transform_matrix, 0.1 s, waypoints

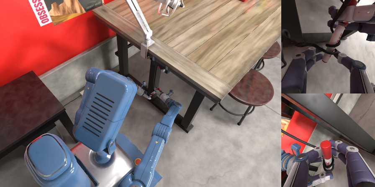R 699 198 335, 19 97 -18, 55 -25 -80, 2, tips 0 -10 143, 12 7 145, -12 10 145. L 632 214 285, 50 -46 -73, -29 -89 36, 26, tips 0 23 146, 12 -21 147, -12 -21 147. Camera -26 -311 1491, 43 40 -81, 71 -70 3
right matrix: 0.816 0.548 0.186 0.699 -0.051 -0.251 0.967 0.198 0.576 -0.798 -0.176 0.335; gripper: 0.002; thumb: 0.000 -0.010 0.143; index: 0.012 0.007 0.145; middle: -0.012 0.010 0.145
left matrix: 0.815 -0.288 0.503 0.632 -0.032 -0.888 -0.458 0.214 0.579 0.358 -0.733 0.285; gripper: 0.026; thumb: 0.000 0.023 0.146; index: 0.012 -0.021 0.147; middle: -0.012 -0.021 0.147

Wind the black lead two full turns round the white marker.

right matrix: 0.816 0.545 0.194 0.699 -0.053 -0.265 0.963 0.194 0.576 -0.796 -0.187 0.336; gripper: 0.035; thumb: 0.000 -0.029 0.146; index: 0.012 0.024 0.147; middle: -0.012 0.025 0.147
left matrix: 0.814 -0.295 0.500 0.633 -0.037 -0.886 -0.462 0.214 0.580 0.357 -0.732 0.285; thumb: 0.000 0.022 0.146; index: 0.012 -0.021 0.146
